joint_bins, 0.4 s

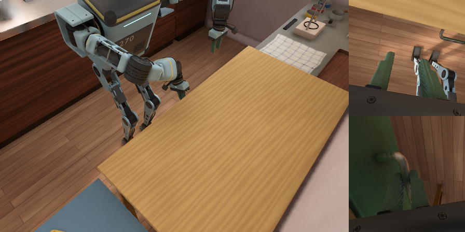R joints 107 -3 -123 97 -125 67 25, 422 49 768, 39 -1 -92, -92 -1 -39, 12. L joints 125 64 -99 119 -85 90 -125, 422 304 994, -1 2 -100, 0 -100 -2, 38. Torso joints 439. Base. Camera 988 -658 1745, -42 47 -78, 74 68 1

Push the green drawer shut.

128 129 128 122 129 124 123 0 128 128 128 127 128 128 128 88 128 128 128 128
